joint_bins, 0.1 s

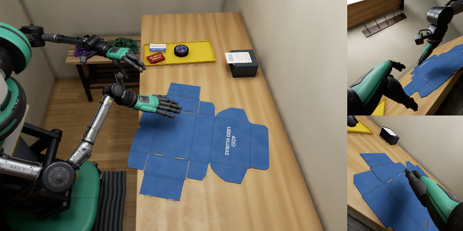R joints 69 13 -67 90 20 -80 60, 594 56 912, 17 2 -98, 98 10 18, 30, tips 56 104 74, 27 143 96, 4 153 102, -17 145 97, -40 122 87. L joints -9 61 11 128 66 -21 -3, 511 233 983, 59 -33 -74, -64 36 -68, 96, tips 15 12 123, 24 -105 124, 6 -106 125, -10 -40 66, -22 -39 60. Torso joints 230. Base. Camera 635 -650 1775, 3 63 -78, 100 -5 0

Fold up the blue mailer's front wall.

126 126 127 125 126 130 129 78 128 128 128 128 128 128 128 128 128 128 128 128 128 128 128 128 128 128 128 128 128 128 255 128 128 128 128 128 128 128 128 128 128 128 128 128 128 128 128 128 128 128
